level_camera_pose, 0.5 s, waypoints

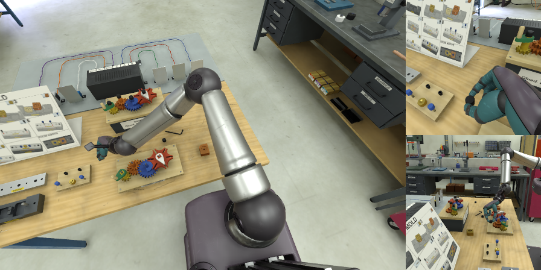R -447 716 349, -55 79 -28, -47 -1 88, 7, tips 15 30 124, 16 60 125, 7 45 63, -10 41 57, -22 41 51. Base. Camera 836, 0 85 53, 100 0 0
R388679337445579472453499588007t500500500i500500500m500500500r500500500l500500500 B500500500

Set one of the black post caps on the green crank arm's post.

R409679324460579453424500565000t501513496i502488496l500501500
